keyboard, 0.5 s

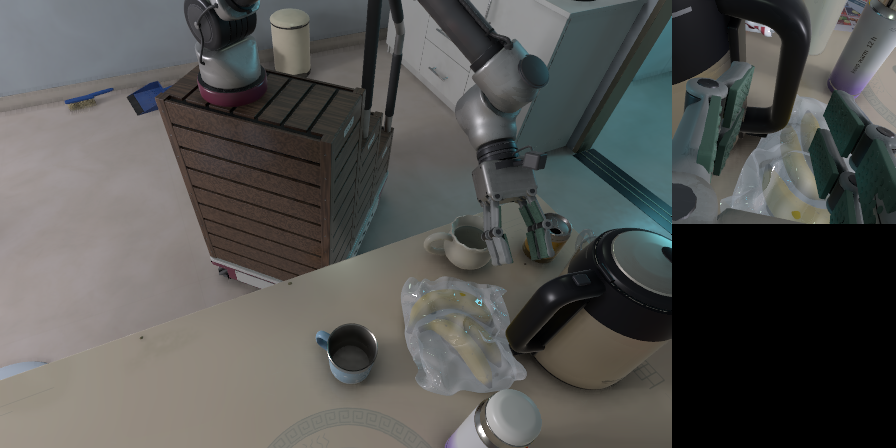R 301 509 392, 17 50 -85, -99 8 -14, 52. Camera 701, 2 75 66, 100 -2 0

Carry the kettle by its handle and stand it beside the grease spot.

> d2 f15 s28 k2 l1
